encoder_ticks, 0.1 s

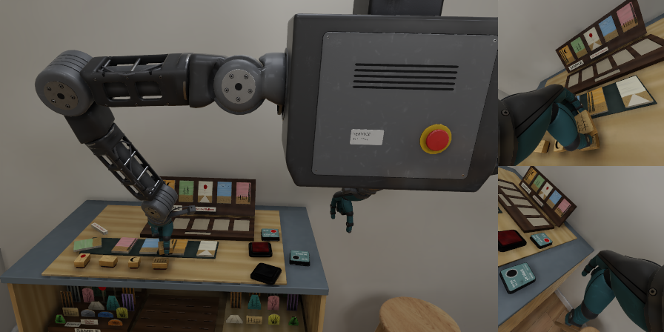R joints 49 42 -95 119 11 -64 75, 393 -60 123, -1 0 -100, 94 34 -1, 53, tips 15 0 124, 15 93 125, 6 44 74, -10 40 66. L joints 0 94 -66 117 -18 -38 125, 289 484 76, 0 1 -100, -94 -35 -1, 40, tips 15 -19 124, 24 -74 125, 6 -74 125, -10 -44 56. Torso joints 592. Base. Camera -620 209 652, 95 3 -33, 4 -100 2
2609,2528,967,3397,2177,1320,2904,53,15,0,124,15,93,125,6,44,74,-10,40,66,2043,3112,1300,3379,1842,1612,3469,40,15,-19,124,24,-74,125,6,-74,125,-10,-44,56,592,0,0,2048

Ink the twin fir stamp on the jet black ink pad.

2609,2528,967,3397,2177,1320,2904,53,15,0,124,15,93,125,6,44,74,-10,41,66,2035,3111,1293,3402,1768,1639,3439,25,18,-55,112,22,-55,121,6,-55,119,-10,-44,56,592,0,0,2048
